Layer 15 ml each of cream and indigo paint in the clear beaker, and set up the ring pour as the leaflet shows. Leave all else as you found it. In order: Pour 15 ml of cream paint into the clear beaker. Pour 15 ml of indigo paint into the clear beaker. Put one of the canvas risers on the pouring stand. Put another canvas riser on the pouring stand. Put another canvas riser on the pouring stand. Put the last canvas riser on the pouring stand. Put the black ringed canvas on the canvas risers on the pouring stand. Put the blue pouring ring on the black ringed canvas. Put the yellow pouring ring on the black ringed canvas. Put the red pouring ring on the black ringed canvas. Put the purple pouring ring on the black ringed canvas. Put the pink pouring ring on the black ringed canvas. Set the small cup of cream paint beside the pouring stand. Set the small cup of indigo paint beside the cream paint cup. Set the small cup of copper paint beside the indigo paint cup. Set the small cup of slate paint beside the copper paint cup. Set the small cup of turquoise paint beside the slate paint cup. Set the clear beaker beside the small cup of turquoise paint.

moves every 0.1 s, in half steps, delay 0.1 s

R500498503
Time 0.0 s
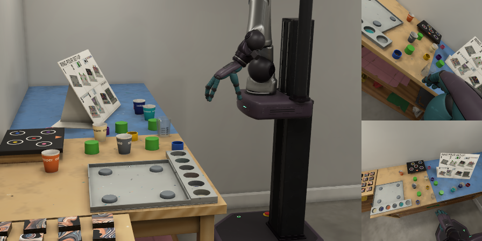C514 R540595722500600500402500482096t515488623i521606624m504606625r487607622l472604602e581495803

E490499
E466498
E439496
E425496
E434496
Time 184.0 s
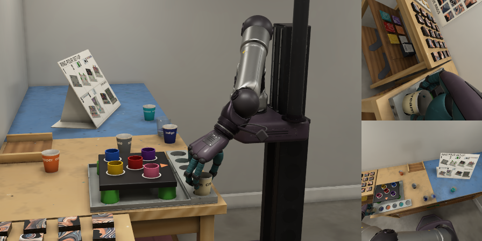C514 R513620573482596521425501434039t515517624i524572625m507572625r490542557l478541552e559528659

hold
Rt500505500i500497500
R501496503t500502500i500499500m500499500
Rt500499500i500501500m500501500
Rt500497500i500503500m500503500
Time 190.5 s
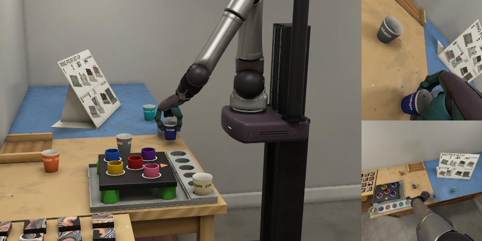C514 R490618700508597525405500533041t515516624i524573626m507573625r490540563l479539556e559496710

R526460362i499496499r500501497l500501498
R529474346
R531484340
R533490341r500501499l500501499
R532492342
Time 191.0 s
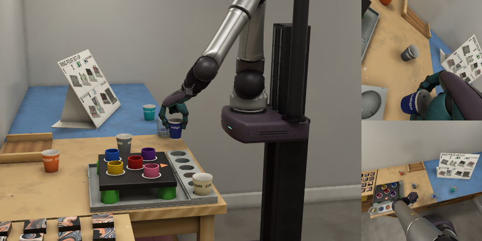C514 R495608670508597525405499533040t515517624i523572625m507572625r490541559l479540553e561498702

R532492342
R531492340r499501499
R531492340
R531492340
R532492342
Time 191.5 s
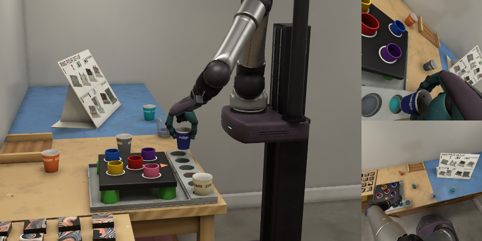C514 R502606635508596525405499533040t515517624i523572625m507572625r490542558l478541552e561508681

R530494342
R530498348
R527504360
R523512386
R517520417
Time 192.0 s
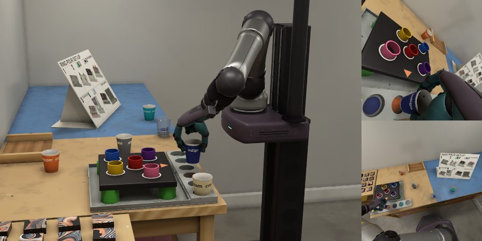C514 R508605601508596525406499533040t515517624i523572625m507572625r490542558l478541552e559526661

R510520453
R504512480
hold
hold
hold
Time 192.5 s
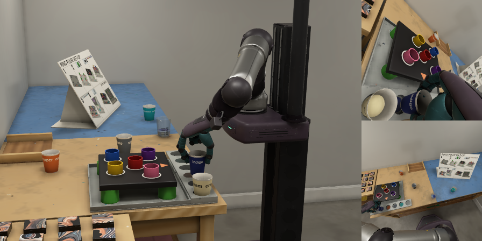C514 R510609589508596525405499533040t515517624i523572625m507572625r490542558l478541552e558537653

R499510502496500499500
R497522503494500498500
R496532505492500498500
R498532506490500497500
R501532504
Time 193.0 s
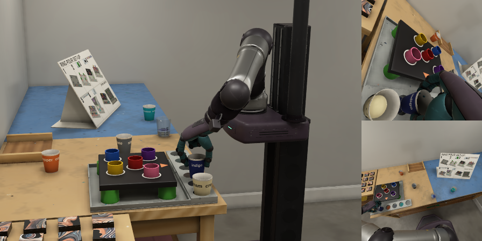C514 R510612589509597522405501533040t515517624i523572625m507572625r490542558l478541552e558537653

R501534503
R501530503
R501524503
R501512503497500501500
hold
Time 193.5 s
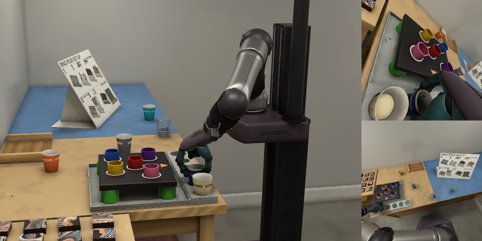C514 R510619589510598520405503533040t515517624i523572625m507572625r490542558l478541552e557537653

hold
hold
R501498503t500505500i500498500m500498500
Rt500502500i500499500m500499500
Rt500499500i500501500m500501500
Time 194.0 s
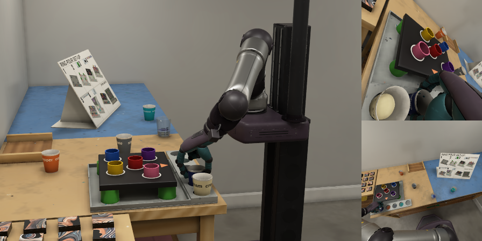C514 R510620589509598519405503533040t515517624i523572625m507572625r490542558l478541552e558537653

Rt500497500i500503500m500503500
Rt500495500i500505500m500505500
R499492502t500484500i500518500m500518500r500498503l500498502
R497472503500498500500t500482500i500523500m500522500r501497504l501498503
R491444503r500499506l501499505
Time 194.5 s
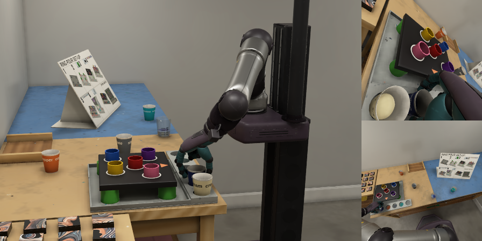C514 R510620589509598519405503533049t515512625i524577626m507577625r490542558l478541552e558537653

R467412506497492501500r500500504
R436396510496488501500t500499500r500501503l500500503
R395406514491482501500r500500502
R365432517491480501500r500500502l500500502
R343466520491480501500
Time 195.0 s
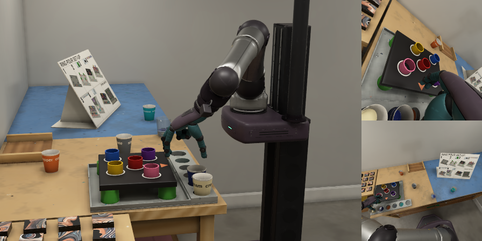C514 R500603590508598517404503526087t515496625i524598626m507597625r490540565l479539558e554530658

R334488522491480501500
R333504526491480501500
R334510530491480503500
R337514539491480503500
R338516548491480503500
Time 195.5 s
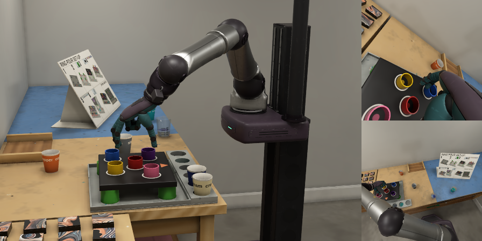C514 R468600594506599513401504512086t515496625i524598626m507597625r490540566l479539560e537531662

R340516557491478503500
R343516567491478503500
R348516577491480503500
R354516585491480503500
R360516588489480503500
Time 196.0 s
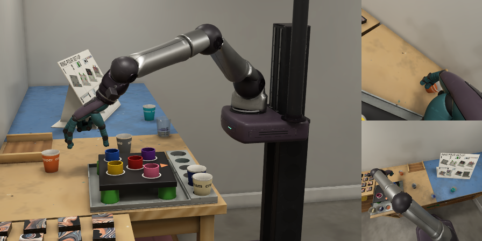C514 R433603605503600507400503496086t515496625i524598626m507597625r490540566l479539560e518535669

R368516587491480501500
R390512577491484501500
R417510558493488502500
R454504534
R480500517
